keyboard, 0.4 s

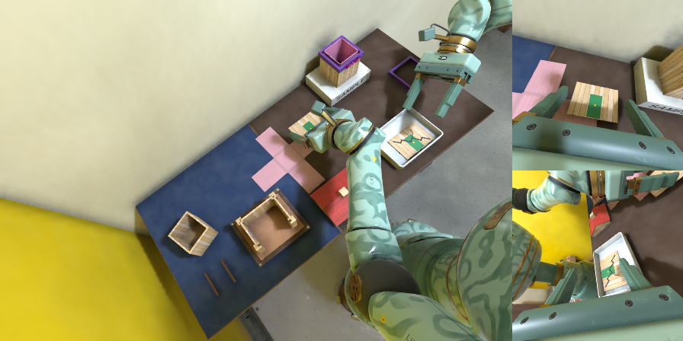R 285 623 369, -46 47 -75, -49 57 66, 76. L 28 682 386, -44 66 61, 81 0 59, 104. Base. Camera 712, -16 92 35, 98 17 0

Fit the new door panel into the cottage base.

R> a14 r29 k2 e1 l1 L> a3 f12 w5
